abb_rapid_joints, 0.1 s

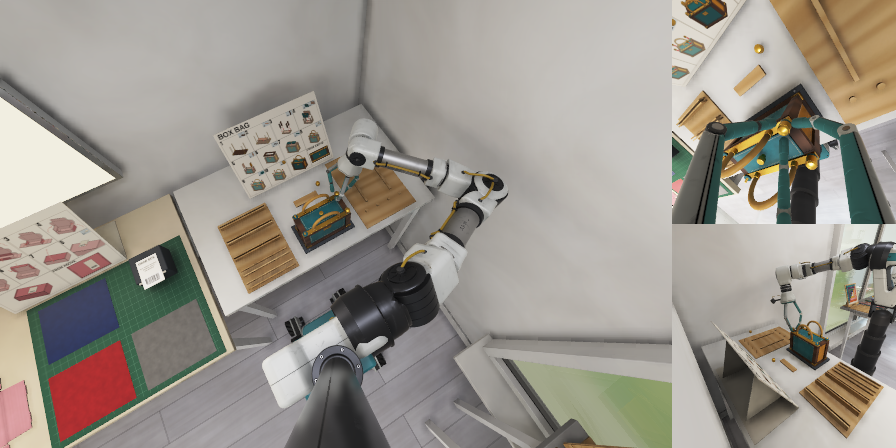R joints 44 71 -47 122 90 -83 -159, 461 -288 150, 0 31 -95, -91 -39 -13, 26, tips 0 -20 199, 17 10 199, -17 9 199. Torso joints 426. Base. Camera 31 -39 1119, 31 -18 -93, -50 -87 0
MoveAbsJ [43.8,70.8,-46.9,122.4,89.6,-83.0,-159.2], vmax, fine, tool0;
g_MoveTo 25.9;
Set_thumb [0.0,-19.5,199.1];
Set_index [16.6,10.0,199.2];
Set_middle [-16.8,9.4,199.2];
Set_torso [425.7];
Set_base [0.0,0.0,0.0];

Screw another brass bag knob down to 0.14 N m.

MoveAbsJ [43.4,71.1,-46.7,122.7,89.5,-82.5,-167.7], vmax, fine, tool0;
Set_thumb [0.0,-19.6,199.1];
Set_index [16.7,10.1,199.1];
Set_middle [-17.4,8.8,199.1];
Set_base [-0.1,0.0,0.0];
